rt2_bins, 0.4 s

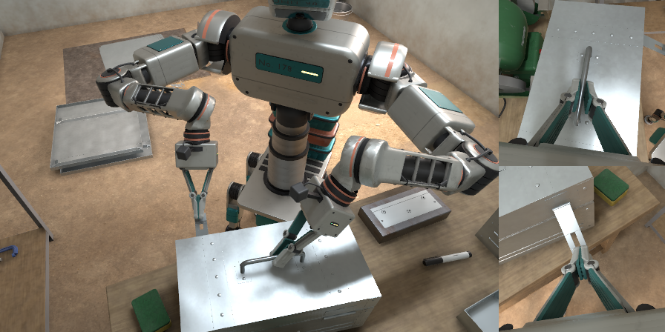R 613 -59 1019, 53 23 -82, 40 -92 0, 0. L 689 182 1094, 45 -38 -81, -81 -56 -18, 9. Camera 1044 269 1751, -63 -27 -73, -40 92 0

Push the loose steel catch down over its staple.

0 145 139 86 127 132 128 255 128 128 128 128 128 128 255
